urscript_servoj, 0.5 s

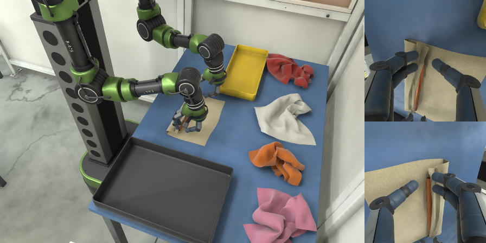R joints -12 -3 110 -3 -90 -169, 414 -147 37, -37 1 -93, -93 0 37, 22, tips 0 -20 145, 12 19 147, -12 19 146. L joints -24 3 105 -7 -91 -157, 422 60 38, -38 0 -93, 93 0 -38, 22, tips 0 20 145, 12 -19 147, -12 -19 146. Torso joints 638. Base. Camera 672 -813 892, -24 61 -75, 93 37 0
servoj([-0.2048, -0.0459, 1.9261, -0.0579, -1.5695, -2.9432]) # right
rq_move(210) # right
set_thumb([0.000, -0.020, 0.145]) # right
set_index([0.012, 0.019, 0.147]) # right
set_middle([-0.012, 0.019, 0.146]) # right
servoj([-0.4192, 0.0459, 1.8249, -0.1225, -1.5831, -2.7410]) # left
rq_move(211) # left
set_thumb([0.000, 0.020, 0.145]) # left
set_index([0.012, -0.019, 0.147]) # left
set_middle([-0.012, -0.019, 0.146]) # left
set_torso([0.638])
set_base([0.000, 0.000, 0.0000])

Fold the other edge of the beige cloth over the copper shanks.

servoj([-0.1996, -0.0137, 1.9374, -0.0823, -1.5509, -2.9328]) # right
set_index([0.012, 0.019, 0.146]) # right
servoj([-0.4113, 0.0704, 1.8423, -0.1495, -1.5557, -2.7542]) # left
set_thumb([0.000, 0.020, 0.146]) # left
set_middle([-0.012, -0.020, 0.146]) # left
